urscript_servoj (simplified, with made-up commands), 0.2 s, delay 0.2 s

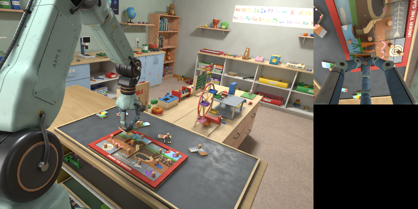R joints 71 28 106 12 43 -130, 141 -461 83, 0 -1 -100, 63 78 -1, 6, tips 0 -12 146, 9 5 146, -10 5 146. Torso joints 258. Base. Camera -388 97 511, 53 -76 -39, -80 -60 8
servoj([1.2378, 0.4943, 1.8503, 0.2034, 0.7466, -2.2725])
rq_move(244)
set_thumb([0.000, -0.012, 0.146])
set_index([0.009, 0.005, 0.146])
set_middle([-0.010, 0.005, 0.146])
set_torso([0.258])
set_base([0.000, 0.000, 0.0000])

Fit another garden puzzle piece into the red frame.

servoj([1.1914, 0.5236, 1.8918, 0.2306, 0.6759, -2.3904])
rq_move(255)
set_thumb([0.000, -0.003, 0.142])
set_index([0.000, -0.002, 0.140])
set_middle([-0.001, -0.001, 0.141])
set_base([0.000, 0.000, -0.0002])
